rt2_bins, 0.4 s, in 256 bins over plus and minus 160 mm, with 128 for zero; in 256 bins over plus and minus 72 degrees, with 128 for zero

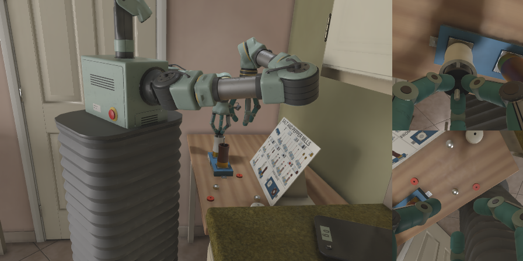R 299 -329 324, 0 0 -100, -95 31 0, 43, tips 0 -30 147, 26 14 146, -26 15 146. L 512 -69 166, 0 3 -100, 4 -100 -3, 11, tips 0 14 146, 12 -6 145, -12 -6 145. Base. Camera -535 -836 605, 71 62 -33, 67 -74 4

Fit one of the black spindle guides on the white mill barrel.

0 128 128 128 128 128 128 177 128 128 128 128 128 128 128 128 128 128 129 120 128 128 128 255 128 128 128 128 128 128 128 128 128 128 128 128
